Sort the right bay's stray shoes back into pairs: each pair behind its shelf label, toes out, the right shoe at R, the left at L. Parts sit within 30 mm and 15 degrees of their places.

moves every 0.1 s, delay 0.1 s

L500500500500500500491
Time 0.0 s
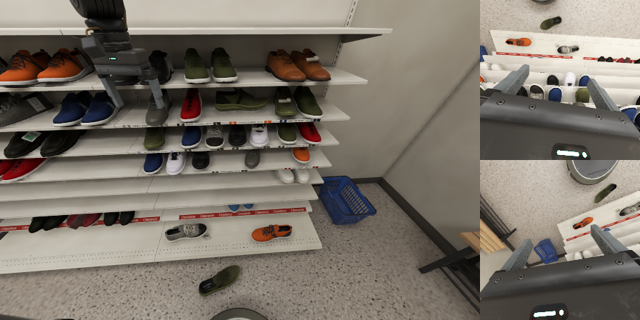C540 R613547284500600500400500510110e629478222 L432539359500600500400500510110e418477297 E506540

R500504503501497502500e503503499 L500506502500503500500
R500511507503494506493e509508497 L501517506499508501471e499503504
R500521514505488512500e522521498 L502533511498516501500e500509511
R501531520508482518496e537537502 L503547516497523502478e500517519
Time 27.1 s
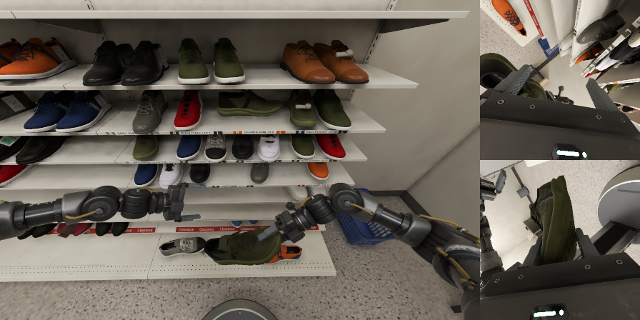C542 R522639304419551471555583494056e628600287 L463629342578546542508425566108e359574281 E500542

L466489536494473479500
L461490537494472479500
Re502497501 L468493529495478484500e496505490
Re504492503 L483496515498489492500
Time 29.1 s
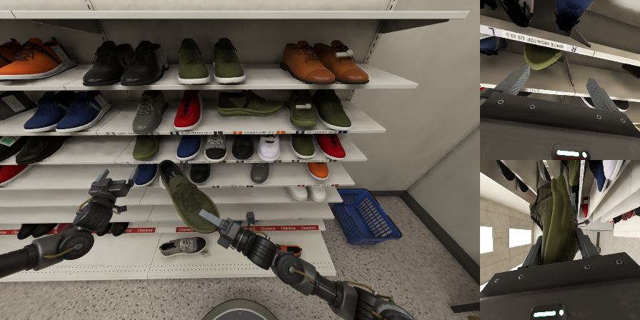C542 R470616319418478553490597524056e582641254 L375617369485500599401500485108e353585258 E500542

R507504512493530504500
R511511508490529502500
R514516504488527500500
R515516501489523499500 L500500500
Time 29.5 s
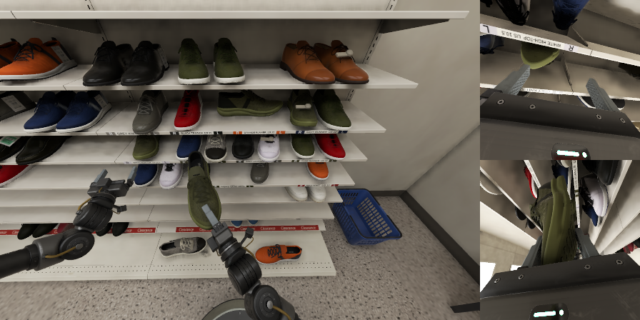C542 R474620324448487584495599513056e561644231 L375617370485499599401500485108e353585259 E500542

R513514500491518499500e468495471
R509509500495511499500e479496484
R504503500498505499500e490498493
hold
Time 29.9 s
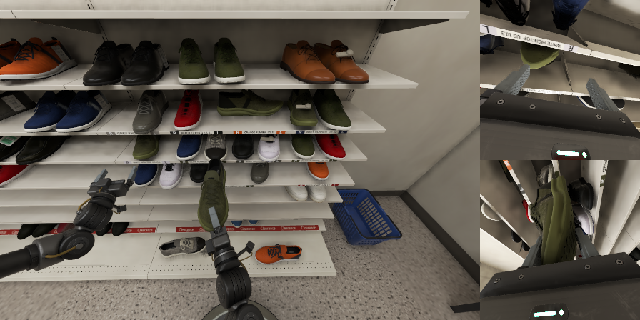C542 R478624324464497593499600503056e550642222 L375617370485499599401500485108e353585259 E500542

hold
R500499499502500501500
hold
hold
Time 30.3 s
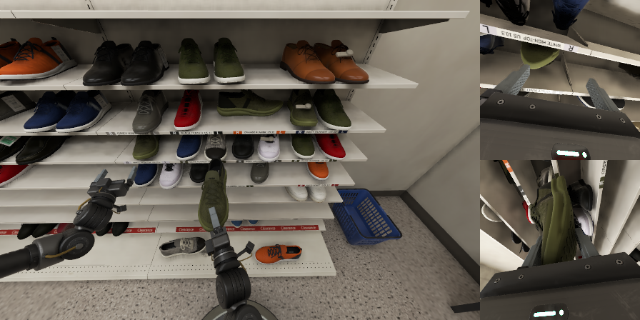C542 R478624323464496593498600503056e550642222 L375617370485499599401500485108e353585259 E500542

R500499500
hold
R500500500502500500500
R500503500e500505500 L501504500e499502502
R501510500e500512500 L501511500e499509502
R501518500e500519500 L500519500e500518501
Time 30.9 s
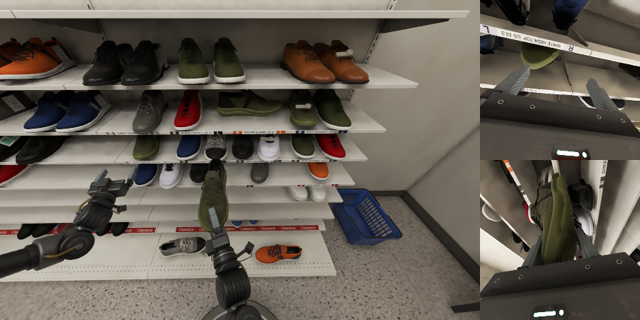C542 R477625324464496593498600504056e550642222 L375617370485499599401500485108e353585259 E500542

R500525500e502522501 L499526500e501524500
R500527499e502523501 L500528500e501525500
R500524500e501523501 L501525499e501524500
R500523500e500523501 L501524499e500523500
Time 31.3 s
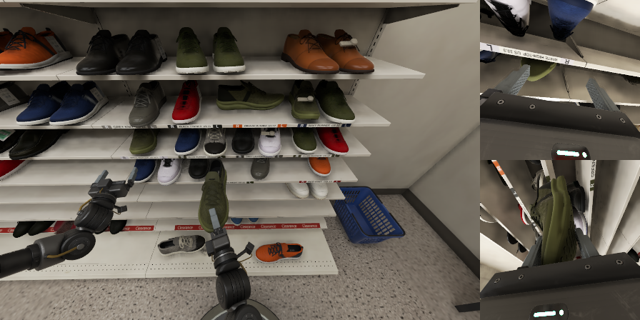C542 R478626323464496593498600504056e551644221 L375618370485499599401500485108e353587260 E500542

R500520500e500522501 L500521500e500522500
R500519499e500522501 L500520500e500521500
R500520499e500522501 L500521500e500521499
R500521500e500522501 L500521500e500522500
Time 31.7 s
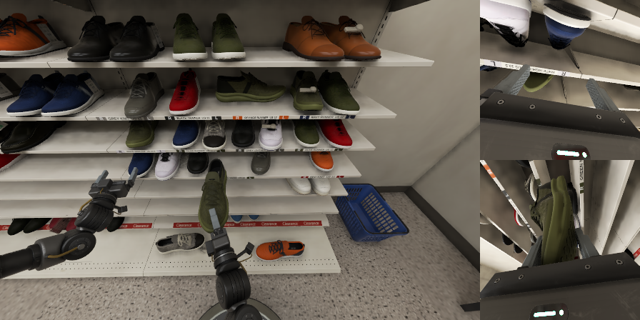C542 R478626323464496593498600504056e551643221 L375618370485499599401500485108e353587260 E500542

R500518500e500522501 L500518500e499520499
R500511500e499519501 L501512499e498514499
Re499510501
hold
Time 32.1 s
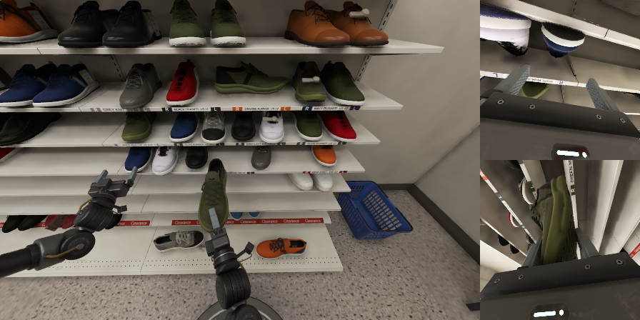C542 R477624324464496593498600504056e550642221 L375617369485499599401500485108e353585259 E500542

L500499500
hold
hold
R501499510
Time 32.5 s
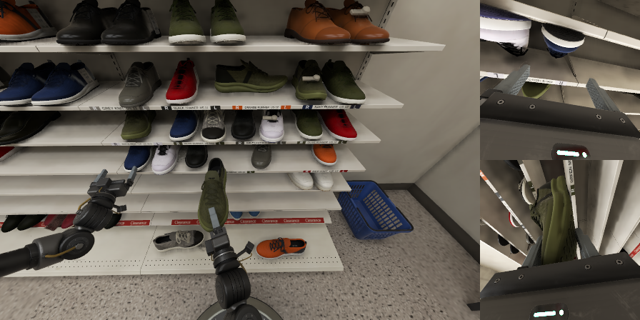C542 R477624324464496593498600504056e550642222 L375617370485499599401500485108e353584259 E500542

R501500521
R500501533
R500503539
R500504544e499500540
